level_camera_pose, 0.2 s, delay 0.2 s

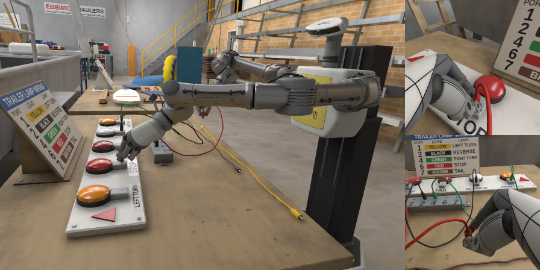R 15 252 1194, -2 80 -59, -100 0 3, 2, tips 16 37 135, 18 62 137, 7 49 68, -11 46 60. L -228 310 774, -54 81 24, 41 0 91, 1, tips 16 -38 135, 17 -61 136, 7 -49 68, -11 -47 60. Base. Camera 370, 1 29 96, 100 -5 0
R504563549498580441400500503002t500500500i500500500m500500500r500500500 L443578443446581524541500591001t500500500i500500500m500500500r500500500 B500500500

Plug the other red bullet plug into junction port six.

R504563549498580441400500503000t504511497i501489497 L443580444446581524541500591000t506471488i506530486r500501500
